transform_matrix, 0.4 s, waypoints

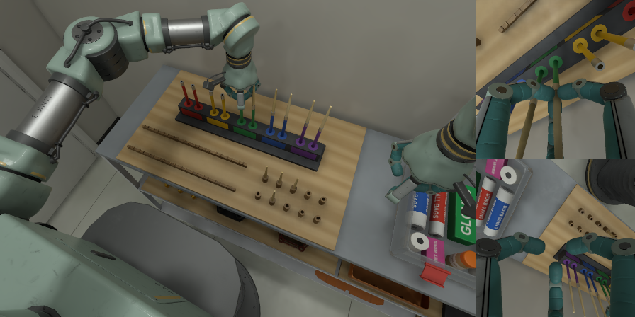R 461 -348 1091, 0 1 -100, -13 99 1, 29, tips 0 -23 132, 20 11 132, -19 11 132. L 601 70 974, 2 0 -100, 4 100 0, 5, tips 0 11 132, 8 -5 132, -9 -6 132. Base. Camera 161 -168 1565, 40 24 -89, 45 -89 -4
right matrix: -0.992 -0.129 0.001 0.461 -0.129 0.992 0.006 -0.348 -0.002 0.005 -1.000 1.091; gripper: 0.029; thumb: 0.000 -0.023 0.132; index: 0.020 0.011 0.132; middle: -0.019 0.011 0.132
left matrix: -0.999 0.044 0.016 0.601 0.044 0.999 -0.003 0.070 -0.016 -0.002 -1.000 0.974; gripper: 0.005; thumb: 0.000 0.011 0.132; index: 0.008 -0.005 0.132; middle: -0.009 -0.006 0.132
base: 0.000 0.000 0.000

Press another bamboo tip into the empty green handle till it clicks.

right matrix: -0.992 -0.129 0.001 0.461 -0.129 0.992 0.006 -0.348 -0.002 0.006 -1.000 1.091; index: 0.019 0.012 0.132
left matrix: -0.999 0.045 0.017 0.598 0.045 0.999 -0.003 0.065 -0.017 -0.003 -1.000 1.074; gripper: 0.025; thumb: 0.000 0.022 0.132; index: 0.018 -0.011 0.132; middle: -0.019 -0.011 0.132
